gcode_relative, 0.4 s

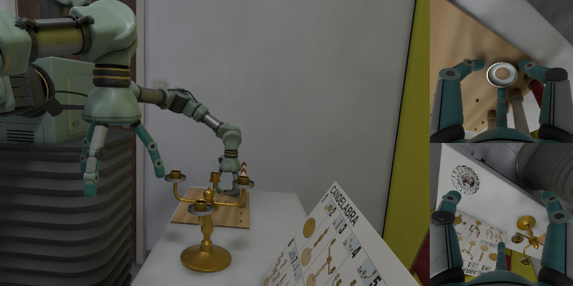R 329 -328 309, 0 0 -100, 0 100 0, 142, tips 0 -82 147, 71 41 147, -71 41 147. L 498 492 24, 0 -1 -100, 47 88 0, 69, tips 0 42 146, 37 -21 147, -37 -21 146. Base. Camera 551 -845 464, -9 98 -17, 99 10 4

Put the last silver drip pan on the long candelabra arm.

T2 G91 G1 X0.0 Y0.0 Z0.0 A0.0 B0.0 C0.0 S59.7
T2 M100 (thumb) 0.0 -5.2 0.0
T2 M100 (index) -5.0 2.6 0.0
T2 M100 (middle) 4.3 2.2 0.0
